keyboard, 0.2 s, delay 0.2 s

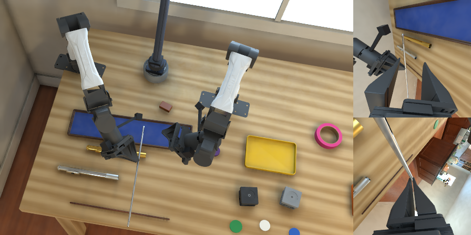R -39 1331 509, 49 55 -68, 69 -72 -8, 5. L 69 1298 581, -77 63 8, 59 76 -27, 51. Camera 1466, 7 89 45, 100 -7 0

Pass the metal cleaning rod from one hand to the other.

R> r2 w3 e4 l3 x5 L> a7 r2 w2 i3 e1 j1
